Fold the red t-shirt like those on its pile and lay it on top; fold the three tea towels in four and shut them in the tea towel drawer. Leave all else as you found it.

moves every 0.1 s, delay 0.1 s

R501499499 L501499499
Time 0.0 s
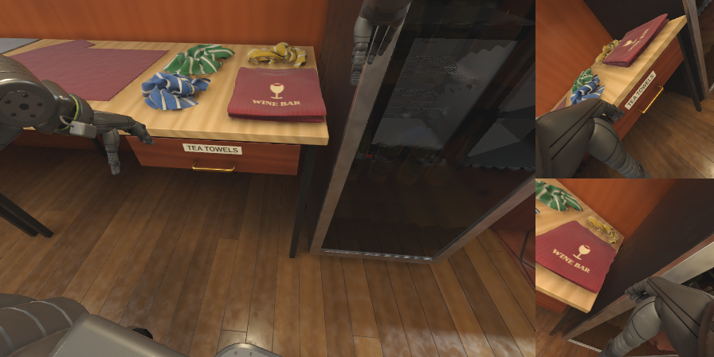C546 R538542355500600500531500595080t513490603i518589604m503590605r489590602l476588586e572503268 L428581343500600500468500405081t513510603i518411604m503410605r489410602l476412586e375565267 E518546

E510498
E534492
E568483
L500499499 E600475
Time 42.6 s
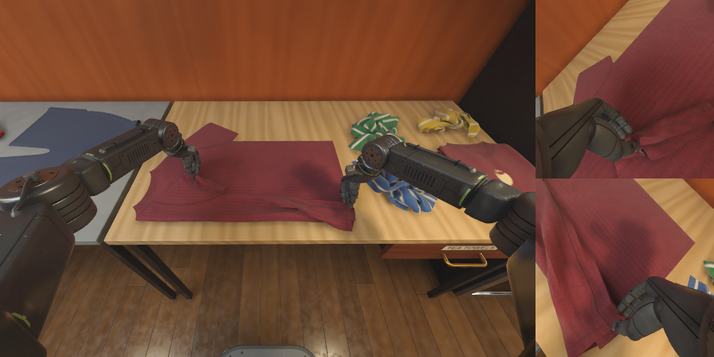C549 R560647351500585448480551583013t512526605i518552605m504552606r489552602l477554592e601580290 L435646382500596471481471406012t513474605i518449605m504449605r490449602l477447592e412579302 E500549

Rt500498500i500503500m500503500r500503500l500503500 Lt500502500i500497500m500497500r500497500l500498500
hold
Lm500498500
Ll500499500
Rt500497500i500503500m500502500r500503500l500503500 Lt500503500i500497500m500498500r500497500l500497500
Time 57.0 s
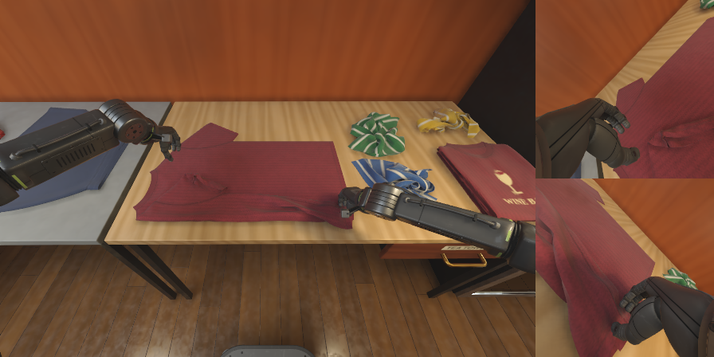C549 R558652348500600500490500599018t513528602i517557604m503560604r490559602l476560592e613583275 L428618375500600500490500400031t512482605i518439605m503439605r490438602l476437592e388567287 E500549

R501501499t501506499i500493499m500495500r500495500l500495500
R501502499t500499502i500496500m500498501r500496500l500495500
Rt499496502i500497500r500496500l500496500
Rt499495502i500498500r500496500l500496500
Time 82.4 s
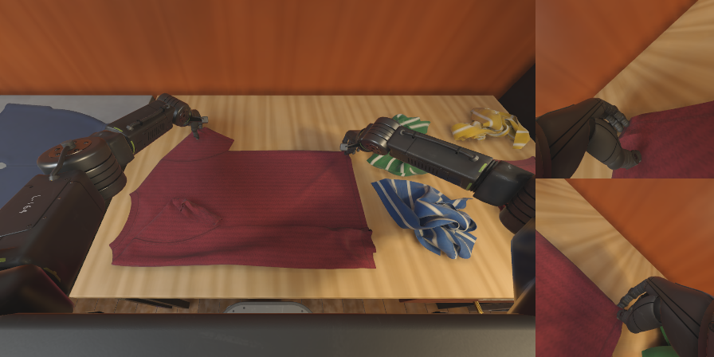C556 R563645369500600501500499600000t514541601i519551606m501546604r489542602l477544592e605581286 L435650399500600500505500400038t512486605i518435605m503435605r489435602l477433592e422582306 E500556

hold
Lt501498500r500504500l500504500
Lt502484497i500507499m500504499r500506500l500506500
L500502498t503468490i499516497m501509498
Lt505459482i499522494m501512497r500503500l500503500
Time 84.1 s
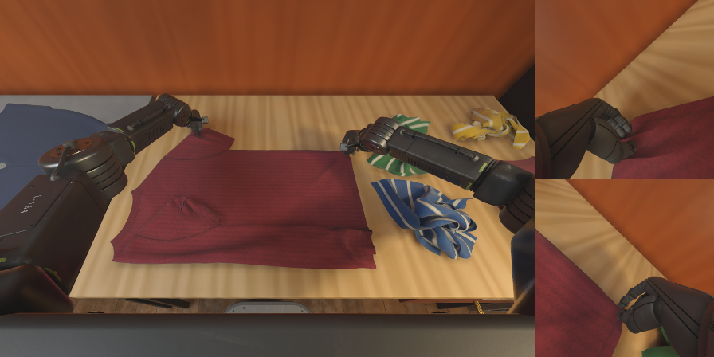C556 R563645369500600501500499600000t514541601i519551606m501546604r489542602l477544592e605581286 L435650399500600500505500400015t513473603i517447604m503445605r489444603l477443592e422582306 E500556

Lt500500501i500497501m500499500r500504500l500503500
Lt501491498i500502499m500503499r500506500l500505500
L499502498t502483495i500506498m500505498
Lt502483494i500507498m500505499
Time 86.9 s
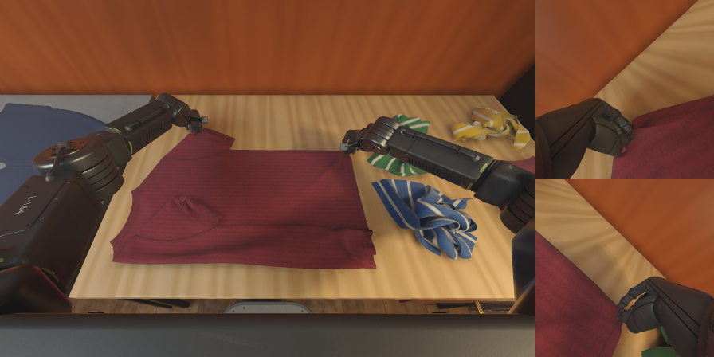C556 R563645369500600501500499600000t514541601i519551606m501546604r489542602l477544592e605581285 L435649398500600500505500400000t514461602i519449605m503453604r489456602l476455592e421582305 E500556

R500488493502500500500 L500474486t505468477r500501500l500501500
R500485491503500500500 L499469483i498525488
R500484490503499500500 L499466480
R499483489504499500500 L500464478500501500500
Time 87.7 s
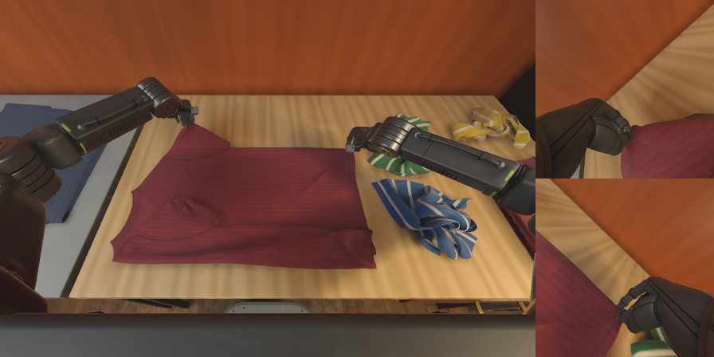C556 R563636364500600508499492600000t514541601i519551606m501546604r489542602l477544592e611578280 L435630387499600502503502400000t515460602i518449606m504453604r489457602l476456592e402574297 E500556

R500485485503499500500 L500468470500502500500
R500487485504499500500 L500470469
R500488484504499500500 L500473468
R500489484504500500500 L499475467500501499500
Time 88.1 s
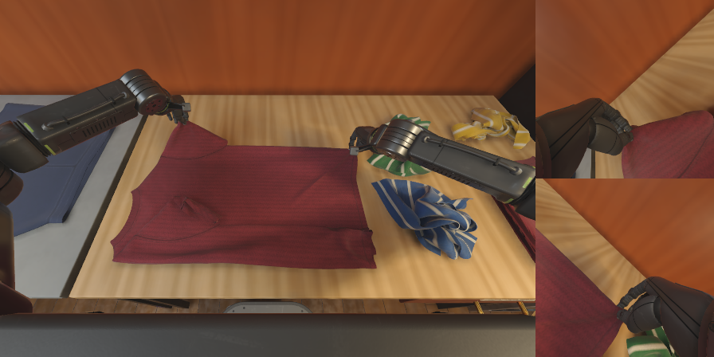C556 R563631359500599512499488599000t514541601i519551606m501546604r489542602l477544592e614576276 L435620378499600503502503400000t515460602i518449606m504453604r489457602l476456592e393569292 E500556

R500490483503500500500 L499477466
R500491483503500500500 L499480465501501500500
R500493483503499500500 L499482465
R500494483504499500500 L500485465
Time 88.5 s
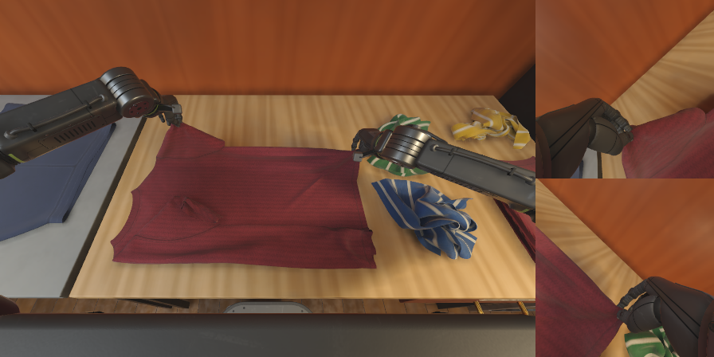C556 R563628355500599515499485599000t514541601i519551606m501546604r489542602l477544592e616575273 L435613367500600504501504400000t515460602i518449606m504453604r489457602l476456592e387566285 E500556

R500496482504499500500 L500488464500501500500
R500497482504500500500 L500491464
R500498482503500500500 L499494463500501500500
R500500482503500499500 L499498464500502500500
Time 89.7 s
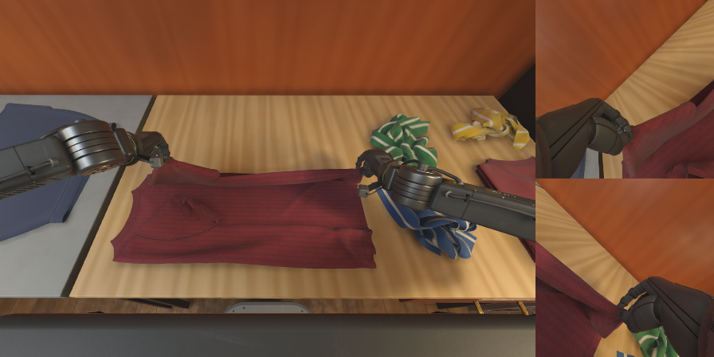C556 R563630339500596527497473596000t514541601i519551606m501546604r489542602l477544592e622573261 L435614335500600507498507400000t515460602i518449606m504453604r489457602l476456592e374563264 E500556

R500512485504499500500 L500522469501501500500
R500513485504499500500 L500524470
R499513486504500500500 L500526471
R499514486504500500500 L500528472500501500500
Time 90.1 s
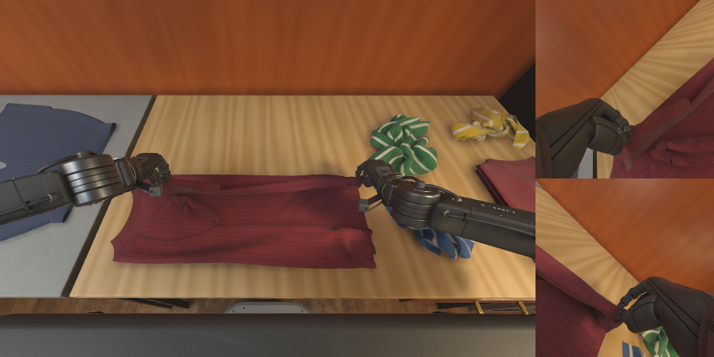C556 R563634335500595531496469595000t514541601i519551606m501546604r489542602l477544592e623574259 L434621325500600508497508400000t515460602i518449606m505453604r489457602l476456592e372563258 E500556

R499515487503500500500t505531477 L499530473500502500500
R500516488503499500500 L499531475
R500516488503499500500 L500532476
R500515489503499500500 L500530479501501500500
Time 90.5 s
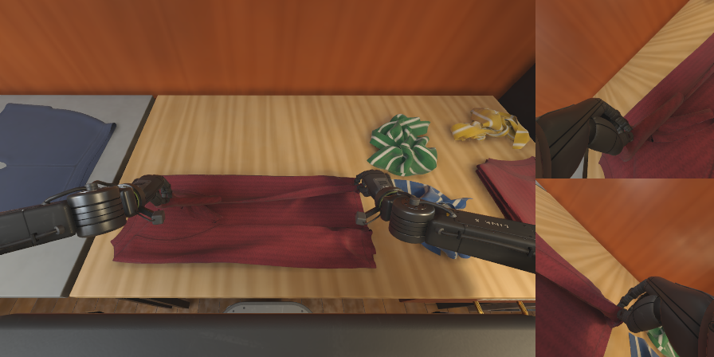C556 R563639331500594535496465594000t514542601i519551606m501546604r489542602l477544592e623576257 L434631317500600508496508400000t515460602i518449606m505453604r489457602l476456592e371565254 E500556

R500514491503500500500 L500528482
R500512493503500500500 L500523486
R500510494 L500519489
R500506496 L500514492
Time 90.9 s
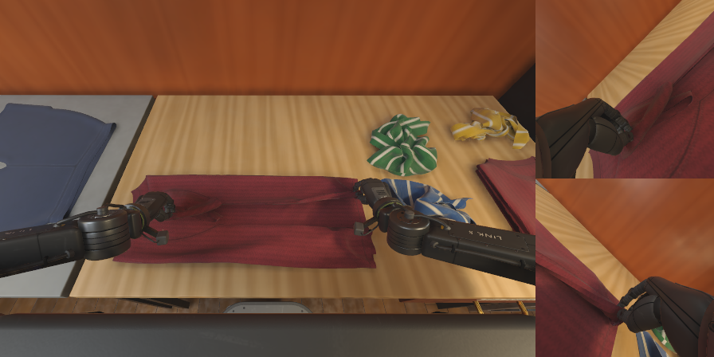C556 R563643329500593538496462592000t514542601i519551606m501546604r489542602l477544592e622578256 L434640312500600509495509401000t515460602i518449606m505453604r489457602l476456592e371567252 E500556

R500504497501500500500 L500509495
L500505497
Rt505531477
hold
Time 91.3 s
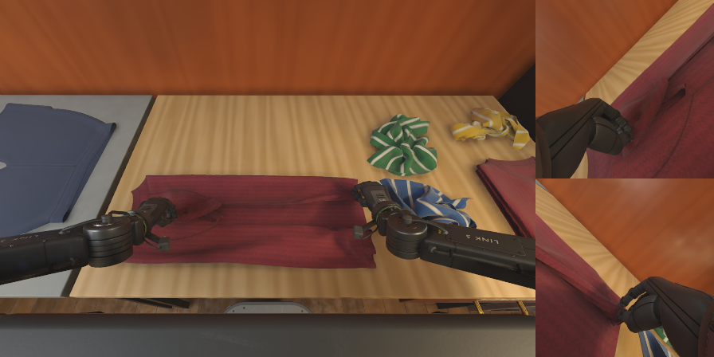C556 R562645328500592539496461592000t514542601i519551606m501546604r489542602l477544592e622579255 L434643311500600509495509401000t515460602i518449606m505453604r489457602l476456592e371569253 E500556

Ri497473487
Rm503489495l500499500
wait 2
Rt506532476i498472486m504489494
hold
L500500500
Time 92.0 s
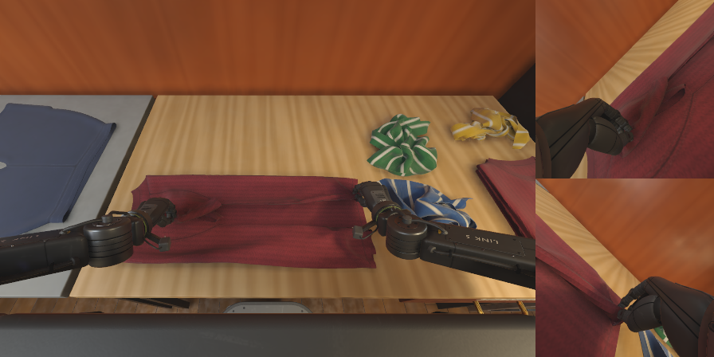C556 R562645328500592539496461592000t514542601i519552606m503547605r489541602l477543592e622579255 L434643311500600509495509401000t515460602i518449606m505453604r489457602l476456592e371569253 E500556

hold
hold
Rm499487493
hold
hold
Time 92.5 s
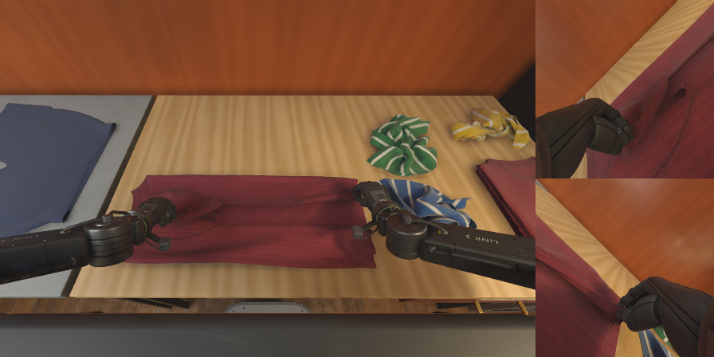C556 R563645328500592539496461592000t515542601i519552606m504547605r489541602l477543592e622579255 L434643311500600509495509401000t515460602i518449606m505453604r489457602l476456592e372569253 E500556

hold
Rr500499500
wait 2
Rt503525483i498475489m503492495r500502500l500501500 Lt503474483i499522490m499508496r500499500l500499500
Rt500507496i499486495m503498498r500506500l499505500 Lt500491496i499512496m499503499r500495500l500496500
Rt499490502i499496498m502503500r500507500l500507500 Lt498508502i500503499m499498501r500493500l501495500
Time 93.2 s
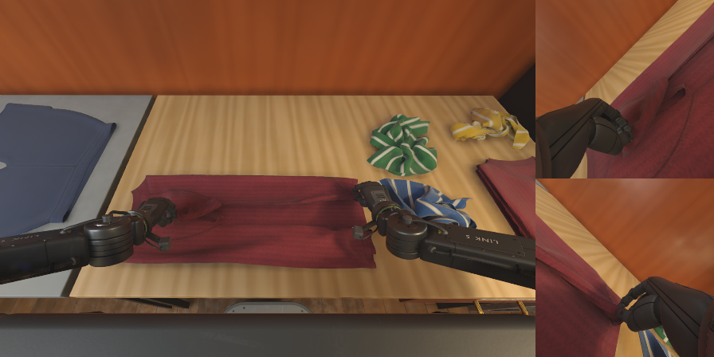C556 R563645328500592539496461592000t514542601i518552606m501545605r489541602l477543592e622579255 L434643311500600509495509401000t515460602i518449606m504453604r489457602l476455592e372569253 E500556

Rt498486503i499497499m501504501r500508500 Lt498511503i500501500m500496501r500494500l500494500
Rt497485503m501504501l500505500 Lt498512503
Rt498490502l500503500
Ri500502500m501503500r500503500l500504500 Li500498500m500497500r500497500l500497500
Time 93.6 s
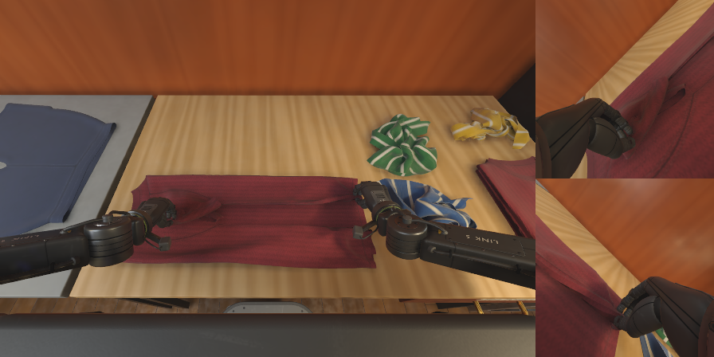C556 R563645328500592539496461592007t513530604i518550605m503549605r489550602l477550592e622579255 L434643311500600509495509401007t513470604i517450606m503450605r489450602l477449592e372569253 E500556

Rt500499500 Lt500502500m500498500
Ri500502500
hold
hold
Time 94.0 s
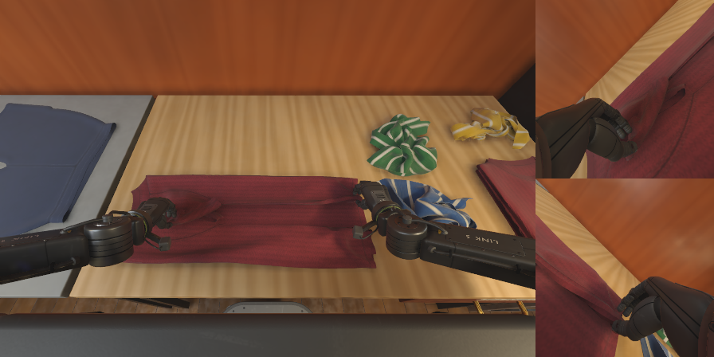C556 R563645328500592539496461592013t512526605i518552605m504552605r489553602l477554592e622579255 L434643311500600509495509401014t512474605i517448606m503448605r489447602l477446592e372569253 E500556

Rt500499500i500502500m500501500r500501500l500501500 Li500499500l500499500
Rt500498500i500503500m500502500r500502500l500502500 Lt500502500i500498500m500498500r500498500l500497500
Ri500502500l500502500
hold
Ri500501500m500501500r500501500l500501500
Rt500498500i500502500m500503500r500503500l500503500 Lt501502500i500497500m500497500r500497500l500498500
Ri500502500
Lr500498500
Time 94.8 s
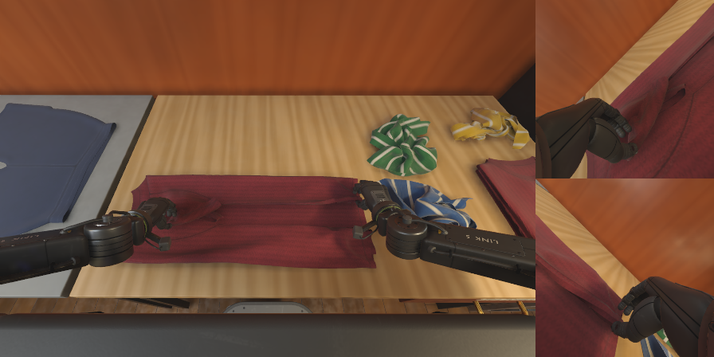C556 R563645328500592539496461592019t512524605i518555605m504555605r489555602l477557592e622579255 L434643311500600509495509401018t512476605i517446606m503445605r489445602l477443592e372569253 E500556

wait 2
Ri500501500 Lt500501500
R500498499 L500498499l500499500
R500496499t500499500l500501500 L500496499
R501492498t500498500i500501500m500501500r500501500 L500491500t500502500i500498500m500499500r500498500l500498500
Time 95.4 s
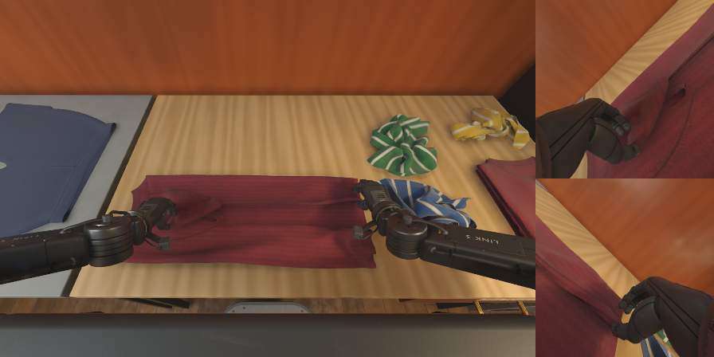C556 R562645328500592539496461592022t512522605i518557605m504557606r489557602l477559592e622579255 L434643311500600509495509401022t513478605i517443606m503443605r489443602l477441592e372569253 E500556

R501488496 L500486500t500501500i500499500r500499500l500499500
R501483495500499500500t501497500i500502500m500503500r500503500l500502500 L500480502501501500500t500503500i500497500m500497500r500497500l500498500
R501479493499498499500t501499500i500501500m500501500r500501500l500501500 L501477503500502500500t500501500i500499500m500499500r500499500l500499500
R503476492495494498500t500498500i500502500m500502500r500502500l500503500 L502475505500505500500t500502500i500498500m500498500r500498500l500498500
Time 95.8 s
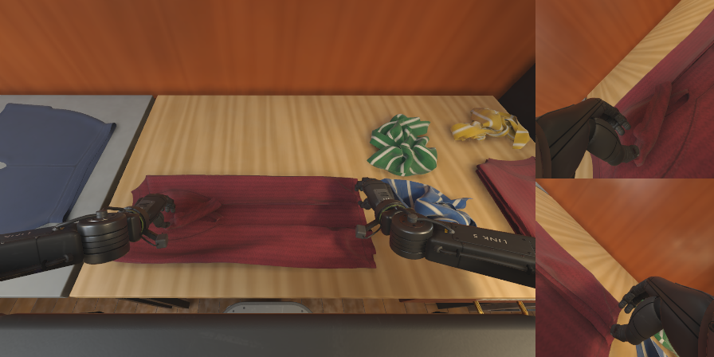C556 R563641327500592539495461592026t512520605i518558605m504559606r489559602l477561592e623577254 L434638311500600509494509401026t513480605i517441606m503441605r489441602l477439592e371567252 E500556

R505475490491490498500t500499500l500501500 L503475507498508500500t500501500i500499500m501500500r500499500l500499500
R508474488488487497500t500498500i500502500m500502500r500502500l500502500 L505475511498510500500t500502500i500498500m500498500r500498500l500498500
R510474486487485497500t500499500i500501500m500501500 L507475514497512501500t500501500i500500499m500499500r500500499l500499500
R513473483486484497500t500498500i500502500m500502500r500502500l500502500 L509476518497512501500t500502500i500498500m500498500r500498500l500498500
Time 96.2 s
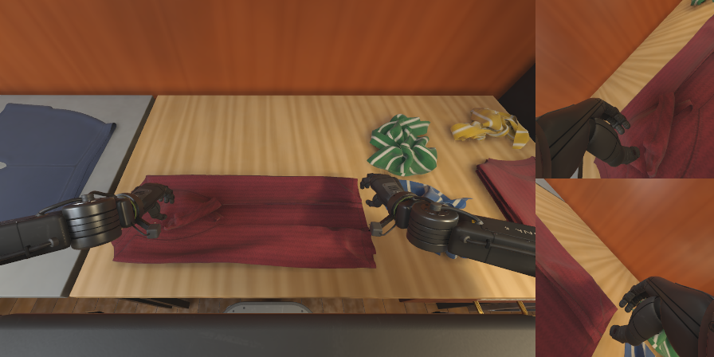C556 R565633324499596530484471594030t513518605i518560605m504561606r489561602l476562592e626569251 L435631314500600507486507401029t513482605i517440606m503440605r489439602l477438592e370564250 E500556

R516473481486484497500t500499500i500501500m500501500r500501500 L512477520497513500500t500501500i500499500m500499500r500499500l500499500
R519473478486484498500t500498500i500502500m500502500r500502500l500502500 L514477523497513500500t500502500i500498500m500498500r500498500l500498500
R521474476487485498500t500499500i500501500m500501500r500501500 L516478525498513500500t500501500m500499500l500499500e506498525
R521476476488486498500t500498500i500502500m500501500r500501500 L516480525498511500500t500502500i500498500m500498500r500498500l500498500e507498527
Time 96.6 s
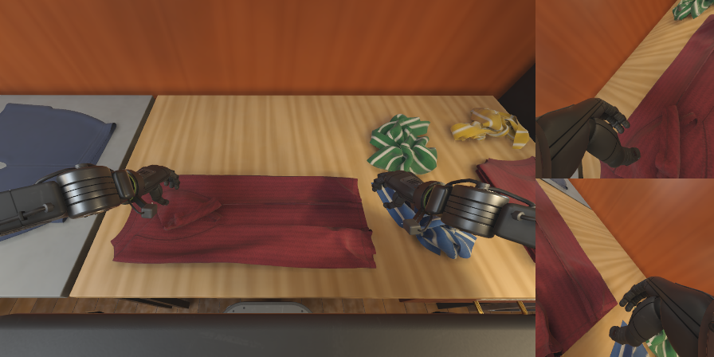C556 R570625318499599514467486593033t512517605i518562606m504562606r489563602l476564592e628558242 L439623321500600503472503404032t512483605i517438605m503438605r489438602l477436592e371563254 E500556

R519479478489487498500i500501500 L515483524498510500500e508498527
R515484482491490499500 L513487519498507500500e507501522
R511489487494493499500 L509491514499505500500
R506493492496496500500 L505495508500503500500
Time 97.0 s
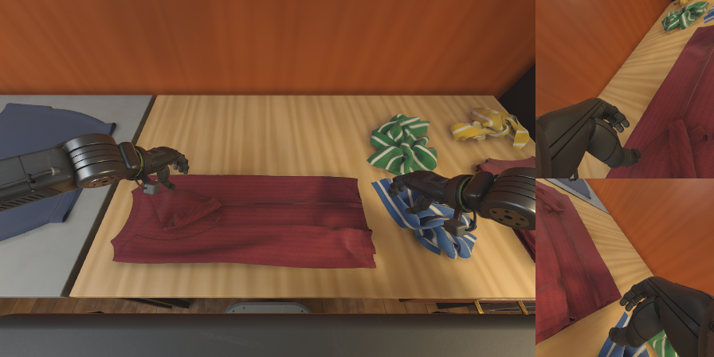C556 R576619311500600503455498589035t512515605i518563606m504563606r489563602l476565592e627548233 L444618328500600501462501407035t512484605i517437605m503436605r489436602l477434592e373563262 E500556

R503496495498498500500
R501498497
hold
hold
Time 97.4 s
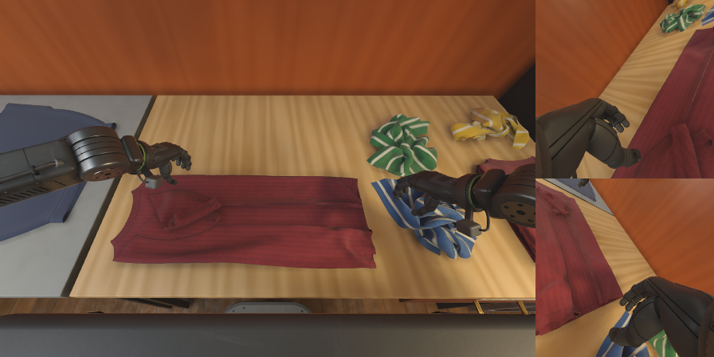C556 R577618309500600500452500588035t512515605i518563606m504563606r489563602l476565592e627546232 L445618330500600501461501408035t512485605i517437605m503436605r489436602l477434592e374563265 E500556

hold
B499498500
B494490500
B486477500
B479464500
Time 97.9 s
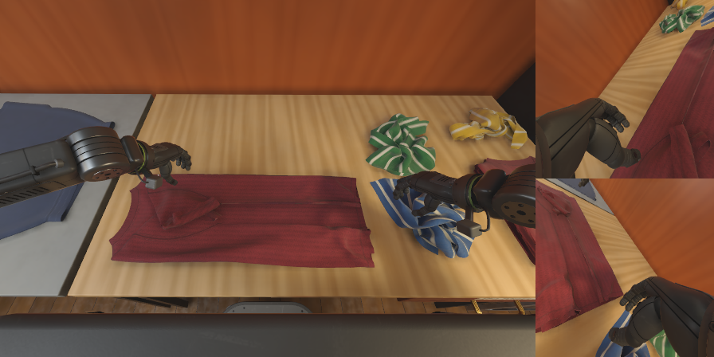C557 R578618309501600500452500588035t512515605i518563606m504563606r489563602l476565592e628546231 L445618329501600501461501408035t512485605i517437605m503436605r489436602l477434592e375563264 E500556

B475456500
L505497498500500501500 B472452500
L501500500 B472453500
B476458500
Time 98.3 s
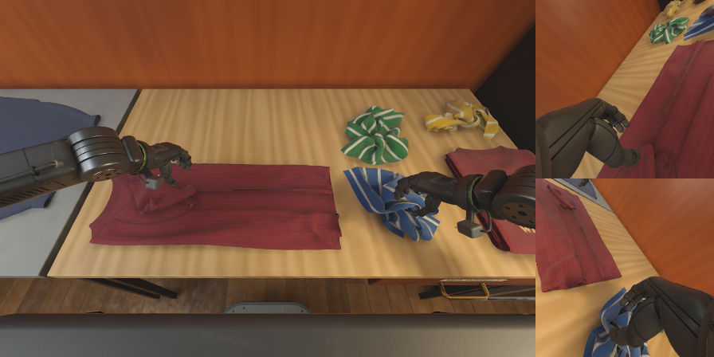C556 R577618309500600500452500588035t512515605i518563606m504563606r489563602l476565592e624546233 L444617330500600501461501408035t512485605i517437605m503436605r489436602l477434592e371563266 E500556

B482468500
B489480500
hold
hold
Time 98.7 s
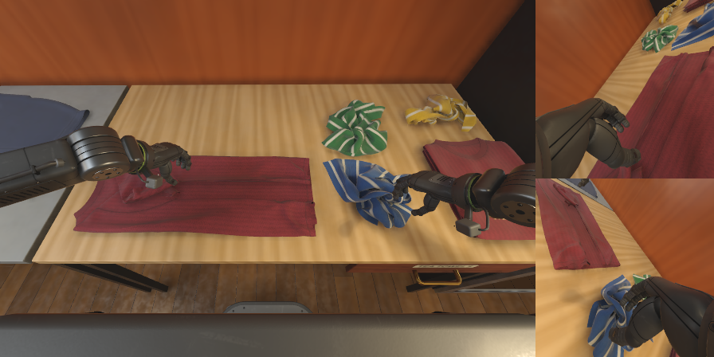C556 R576618310500600500452499588035t512515605i518563606m504563606r489563602l476565592e625546233 L444617330500600501461501408035t512485605i517437605m503436605r489436602l477434592e372563266 E500556

hold
hold
hold
hold
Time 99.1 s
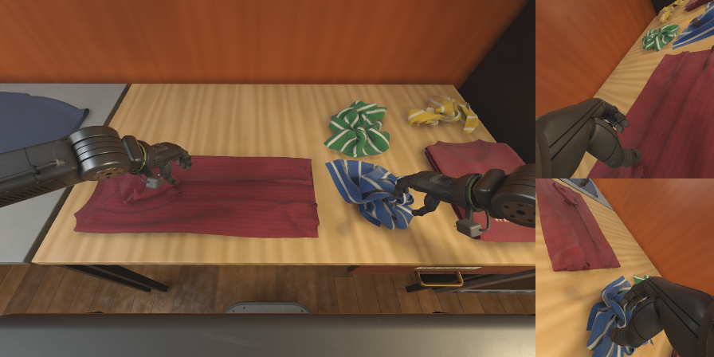C556 R577618309500600500452500588035t512515605i518563606m504563606r489563602l476565592e628546231 L445618329500600500461500408035t512485605i517437605m503436605r489436602l477434592e375563265 E500556

L500499499
hold
hold
hold
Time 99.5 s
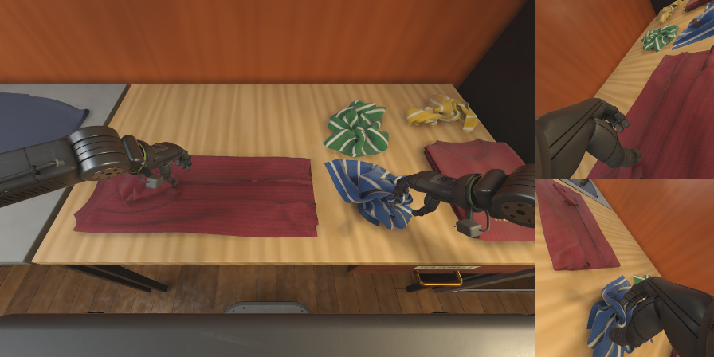C556 R577618309500600500452500588035t512515605i518563606m504563606r489563602l476565592e627546232 L445618330500600501461501408035t512485605i517437605m503436605r489436602l477434592e374563265 E500556

hold
R499500500 L502499500
R498500501m500501500r500501500l501501500 L504500502
R495500504 L508500505
R493500506l500501500 L513501509
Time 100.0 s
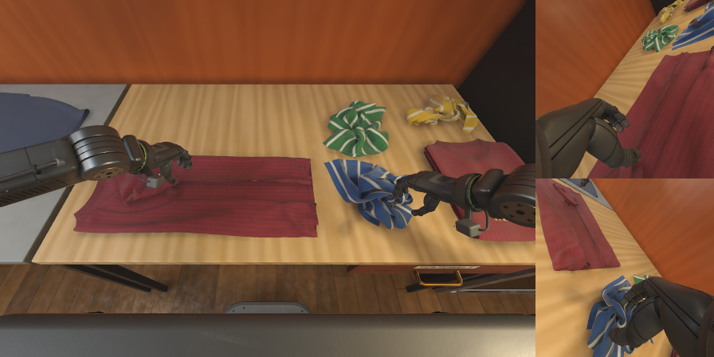C556 R577618310500600500452500588035t512515605i518563606m504563606r489564602l477565592e627546232 L445618330500600501461501408035t512485605i517437605m503436605r489436602l477434592e374564265 E500556

R489501508500499500500 L519501512500501500500
R486501510t500499500i500501500 L525502516t500501500i500499500
R482502512500498500500 L532503520
R479503513 L538504522500501500500
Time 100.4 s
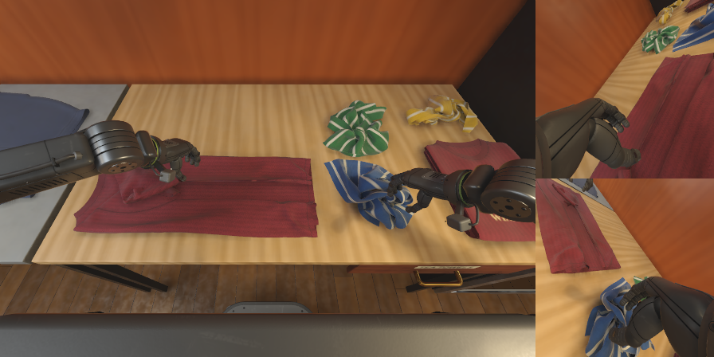C556 R574618312500600500452500588036t512515605i518564606m504564606r489564602l477566592e628550235 L450618334500600500460500408036t512485605i517436605m503436605r489436602l477434592e377565272 E500556

R477505513500498500500 L542505524500502500500
R475505512 L545505524m500499500r500499500l500499500
R473506510500498500500 L547505523e537510541
R471506507 L548506522501502500500e540509539
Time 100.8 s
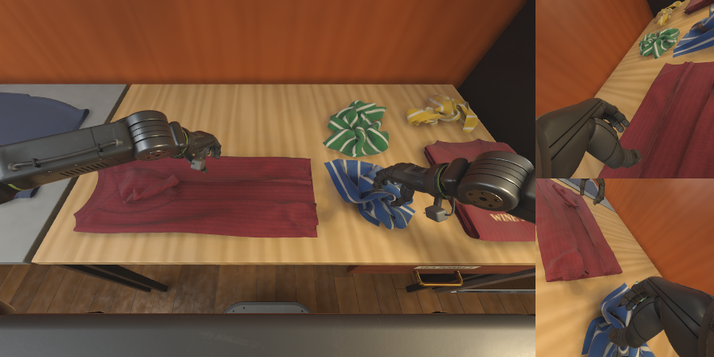C556 R567620316500600500450500587037t512515605i518564606m504564606r489564602l477566592e628557243 L463620341500600500458500409037t512485605i518436605m503436605r489436602l477434592e386570285 E500556

R470507505501498500500 L549507521e541508536
R470507503501498500500 L550507520501502500500
R468508500 L551508519
R466508497500498500500 L553508518500502499500
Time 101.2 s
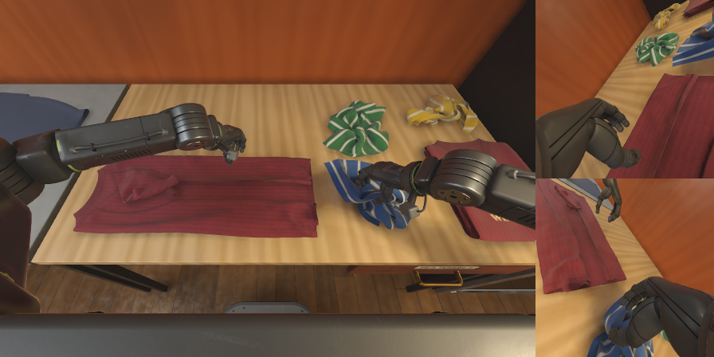C556 R558622318500600500448500586037t512515605i518564606m504564606r489564602l477566592e626564251 L478622348499600500457500410037t512485605i518436605m503435605r489435602l476434592e399572297 E500556

R463509494500498500500 L556509517500502499500
R461510492500498500500 L558510517
R461511491500498501500 L559511516501502500500e558508521
R461513489500498501500 L558512514501502500500e557507517
